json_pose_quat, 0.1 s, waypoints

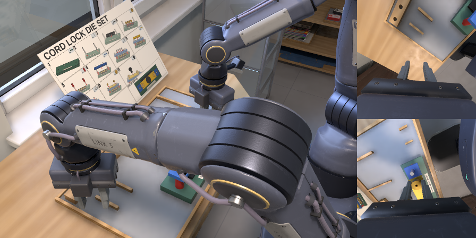R 393 -71 130, 0 0 -100, -95 32 0, 25. L 483 293 161, 0 0 -100, -87 -49 0, 35. Base. Camera 147 561 740, 35 -65 -67, -88 -47 0
{"right": {"position": [0.393, -0.071, 0.130], "rotation": [0.002, 0.581, -0.814, -0.001], "gripper": 0.025}, "left": {"position": [0.483, 0.293, 0.161], "rotation": [0.000, -0.862, 0.507, -0.001], "gripper": 0.035}, "base": [0.000, 0.000, 0.000]}

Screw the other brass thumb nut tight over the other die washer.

{"right": {"position": [0.393, -0.072, 0.130], "rotation": [-0.001, 0.582, -0.813, 0.002], "gripper": 0.019}, "left": {"position": [0.483, 0.292, 0.162], "rotation": [0.001, -0.861, 0.509, -0.001]}}
